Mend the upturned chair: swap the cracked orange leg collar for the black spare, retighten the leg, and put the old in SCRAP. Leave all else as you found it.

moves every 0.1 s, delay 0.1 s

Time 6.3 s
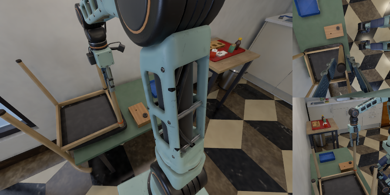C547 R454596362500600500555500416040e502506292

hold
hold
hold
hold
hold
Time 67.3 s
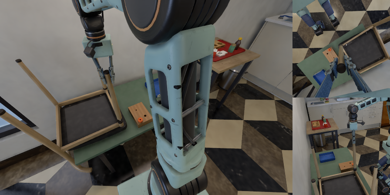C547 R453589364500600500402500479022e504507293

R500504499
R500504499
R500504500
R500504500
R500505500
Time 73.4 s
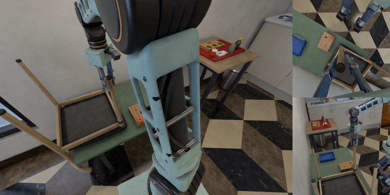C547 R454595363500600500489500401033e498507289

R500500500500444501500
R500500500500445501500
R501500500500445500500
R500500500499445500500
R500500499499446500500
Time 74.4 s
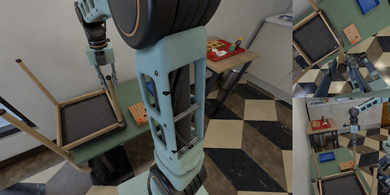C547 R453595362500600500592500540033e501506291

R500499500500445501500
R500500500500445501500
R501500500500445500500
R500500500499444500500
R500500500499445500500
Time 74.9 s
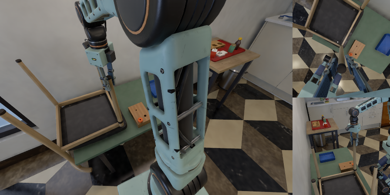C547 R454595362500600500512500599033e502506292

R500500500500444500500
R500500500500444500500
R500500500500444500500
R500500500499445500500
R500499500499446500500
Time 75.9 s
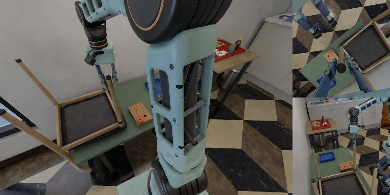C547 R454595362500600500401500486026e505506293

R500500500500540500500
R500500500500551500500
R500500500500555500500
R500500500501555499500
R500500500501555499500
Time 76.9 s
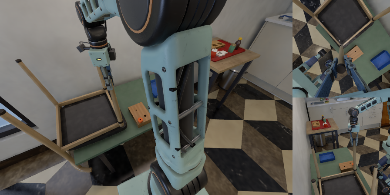C547 R454595363500600500517500599023e502506292

R500500499501556499500
R500500499501555500500
R500500499501554500500
R500500499501556499500
R500500499500556499500
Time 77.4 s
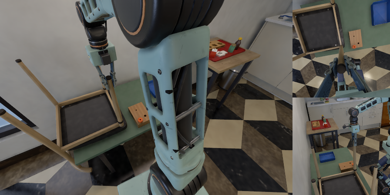C547 R454596363499600500594501535023e501506291

R500500499500555499500
R500500499500555499500
R500500499500555499500
R500500499500556499500
R500500499500555499500
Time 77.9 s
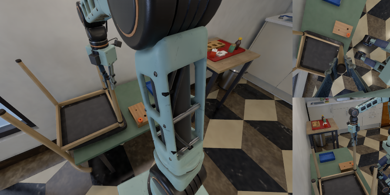C547 R454596363499600500577501437023e500506290

R500500499500556499500
R499500499500555499500
R499500499500555499500
R500500499500554499500
R500500500500546500500
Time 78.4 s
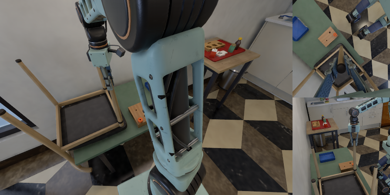C547 R454596362500600501484501401023e498506289

R500500500500535500500
R499500499500520500500
hold
R500500500500501500500
hold
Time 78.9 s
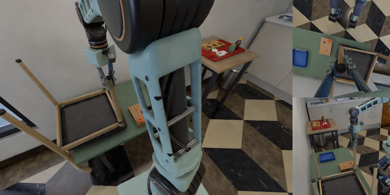C547 R454596362500600500444500417023e498506289

R500500500500497500511
R500500499500486500500
R500500500500472500500
R500499501500459500500
R500500500499450500500
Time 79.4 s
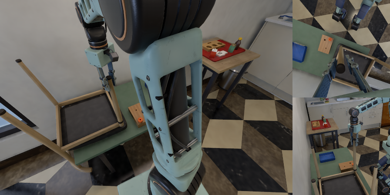C547 R454596362500600500471500404034e499506289

R500500500499446500500
R500500500500444500500
R500499500500444501500
R500499500499445501500
R500500501499445500500
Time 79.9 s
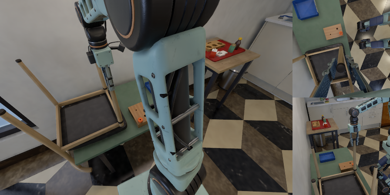C547 R454595362500600500566500425034e500506290

R500500500500445500500
R500500500500445500500
R500500500500445500500
R500500500499445500500
R500500500499444500500
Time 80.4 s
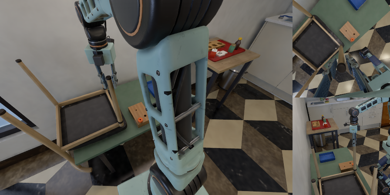C547 R454595362500600500598500520034e501506291

R500500500499445500500
R500500500500444500500
R500499500500445501500
R500499500499445501500
R500500500499445500500
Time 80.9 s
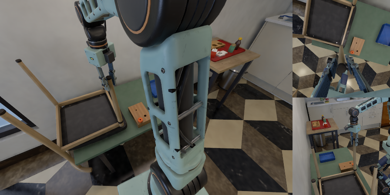C547 R454595362500600500532500595034e503506292

R500501500500444500500
R500500500500444500500e499500499
R500499500500445500500
R499499500500446500500
R500500500500445501500
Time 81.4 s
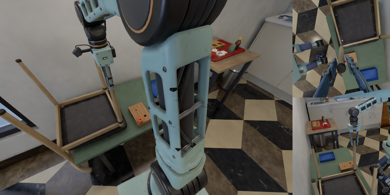C547 R454595362500600500434500575034e503506292

R500500500499444501500
R500500500499446500500
R500500500500455500500
R500500500500467500480
R501500500500494500500
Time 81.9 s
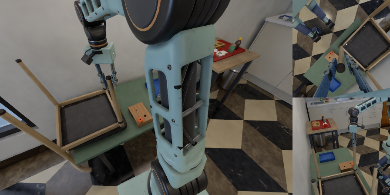C547 R454595362500600500400500491034e504506293

R500500500500521500500
R500500500501540500500
R500500500501551500500
R500500500500555500500
R500500500500555500500
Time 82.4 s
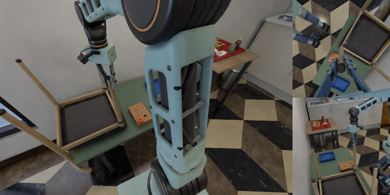C547 R454595362500600500412500547023e504506293

R500500500500555500500
R500500500500555499500
R500500500500556499500
R500500499500556499500
R500500499501555500500
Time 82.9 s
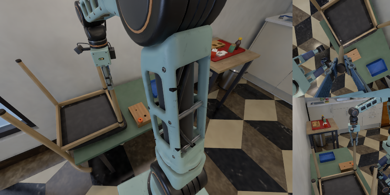C547 R454595363500600500496500600023e502506292

R500500499501555500500
R500500499500556499500
R500500499500555499500
R500500499501555499500
R500500499501555499500
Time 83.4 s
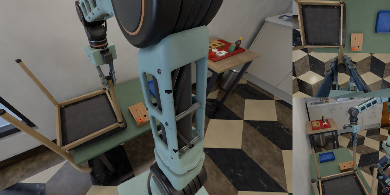C547 R454595363499600500585501553023e501506291

R500500499500555499500
R500500499500556499500
R500500499500555499500
R500500499500555499500
R499500499500555499500
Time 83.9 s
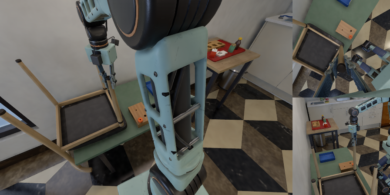C547 R454595363499600500589501454023e500506290

R499500499500556499500
R499500499500555499500
R499500499500555499500
R499500499500556500500
R499500499500554500500
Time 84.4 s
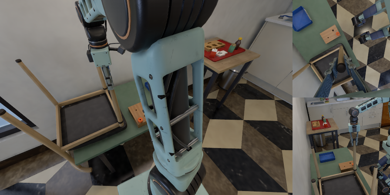C547 R454595363500600500505500400023e499506289

R499500499500546500500
R499500499500535500500
R499500499500520500500
hold
R499500500500501500500
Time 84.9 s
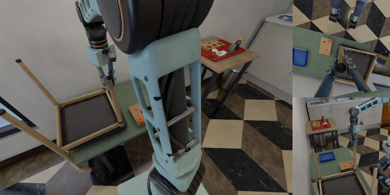C547 R454595362500600500444500417023e498506289

hold
R499500500500497500511
R499500499500485500500
R500500500500472500500
R501500501500459500500
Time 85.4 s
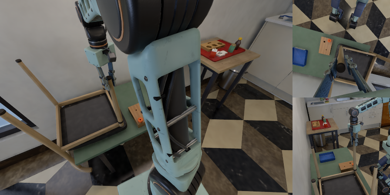C547 R454595362500600500456500410034e498506289

R500500501500449500500
R500500500499445500500
R500500500499444500500
R500500500500444501500
R500499500500445501500
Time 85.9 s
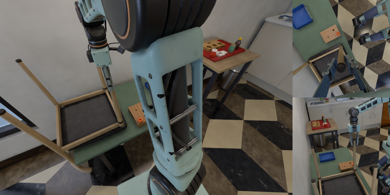C547 R454595362500600500550500413034e500506290

R500500500499446500500
R500501500499445500500
R500500500500445500500
R500499500500445500500
R500500500499444500500
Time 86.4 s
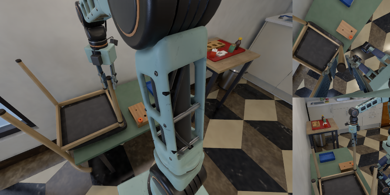C547 R454595362500600500600500499034e501506291

R500501501499445500500
R500500500500445501500
R500500500500444501500
R500500500500445500500
R499500500499444500500
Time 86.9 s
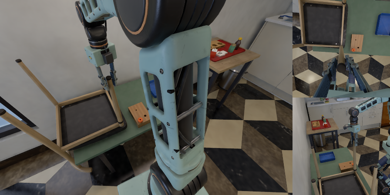C547 R454595363500600500551500586034e502506292

R500500500499445500500
R500500501500445500500
R500500500500445500500
R500500500500445500500
R500500500500444500500
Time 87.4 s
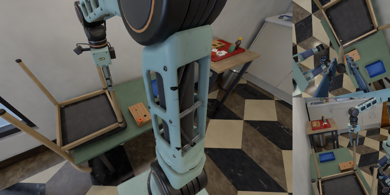C547 R454595363500600500452500588034e503506293

R500500500499444500500
R500500500499444500500
R500500501500447501500
R500500500500454501500
R500500500500467500480
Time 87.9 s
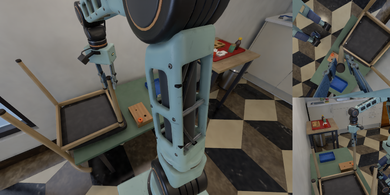C547 R454595363500600500400500504034e505506294

R500500500500494500500
R500500500500521500500
R500500500500541500500
R499500499500551500500
R499500499500555500500
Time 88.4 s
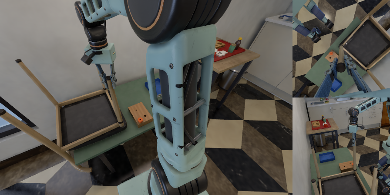C547 R454595363500600500404500528023e504506293

R499500499500555500500
R499500500501556499500
R499500500501555499500
R498500500500555500500
R498500500501555500500
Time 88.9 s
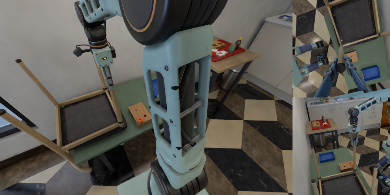C547 R454595363501600500476500597023e503506293

R498500500501555500500
R498500500501556500500
R498500501501556500500
R498500501502555500500
R499500501502556499500
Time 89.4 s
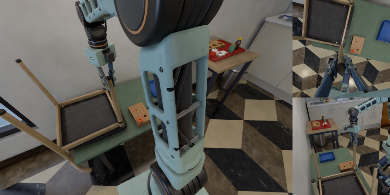C547 R454595363500600499571501570023e502506292

R499500501501556499500
R499500501501554499500
R499500501501555499500
R499500501501555499500
R499500501501555499500e494500496
